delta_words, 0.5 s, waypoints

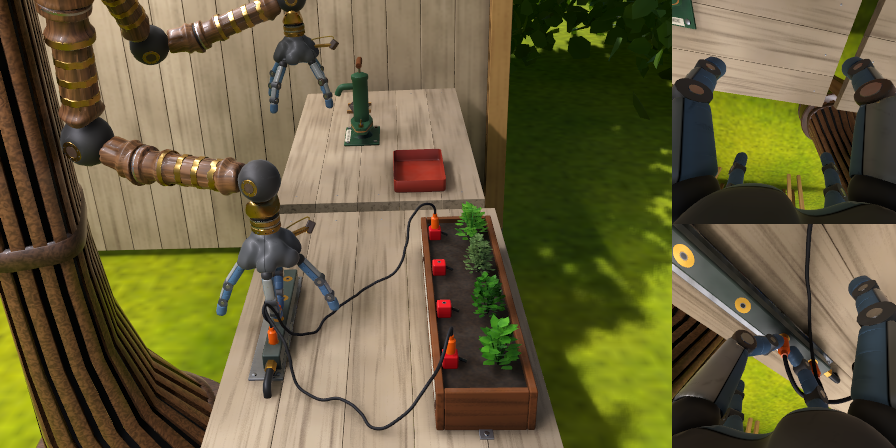R -173 858 1313, 3 100 -3, -6 -3 -100, 10, tips 0 -14 178, 117 0 176, 2 16 179, -118 0 176. L -145 666 2119, 0 100 0, 78 0 -63, 195, tips 0 110 179, 110 0 179, 0 -110 179, -110 0 179. Base. Camera 1731, -3 46 89, 100 6 0

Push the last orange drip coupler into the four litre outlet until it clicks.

R left 3 down 21 away 1 tipaway 0 close 10t500537471i499500501m498448450r503500501 L right 0 B500500500
